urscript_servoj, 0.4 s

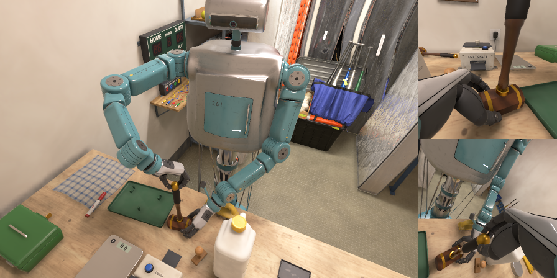R joints 90 29 -102 75 130 -72 -87, 444 -110 1188, 0 -1 -100, -54 84 -1, 22, tips 14 29 124, 24 66 125, 6 65 125. L joints 19 1 -48 62 9 -20 63, 442 -83 933, 2 -67 -74, -100 -3 0, 49, tips 15 -13 124, 21 -77 125, 4 -78 125. Torso joints 551. Base. Camera 910 142 1829, -74 -20 -64, -27 96 1
servoj([1.5698, 0.5084, -1.7861, 1.3073, 2.2721, -1.2625, -1.5160]) # right
rq_move(197) # right
set_thumb([0.014, 0.029, 0.124]) # right
set_index([0.024, 0.066, 0.125]) # right
set_middle([0.006, 0.065, 0.125]) # right
servoj([0.3268, 0.0195, -0.8367, 1.0807, 0.1612, -0.3554, 1.0978]) # left
rq_move(125) # left
set_thumb([0.015, -0.013, 0.124]) # left
set_index([0.021, -0.077, 0.125]) # left
set_middle([0.004, -0.078, 0.125]) # left
set_torso([0.551])
set_base([0.000, 0.000, 0.0000])

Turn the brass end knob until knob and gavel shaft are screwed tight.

servoj([1.7243, 0.7129, -2.0003, 1.7279, 2.0016, -0.6550, -0.6131]) # right
rq_move(237) # right
set_thumb([0.015, 0.037, 0.122]) # right
set_index([0.023, 0.061, 0.124]) # right
set_middle([0.006, 0.061, 0.123]) # right
servoj([0.3287, 0.0143, -0.8378, 1.0576, 0.1593, -0.3391, 1.0956]) # left
rq_move(164) # left
set_thumb([0.015, -0.049, 0.115]) # left
set_index([0.021, -0.053, 0.120]) # left
set_middle([0.005, -0.064, 0.122]) # left
set_torso([0.553])
set_base([0.000, 0.000, -0.0001])
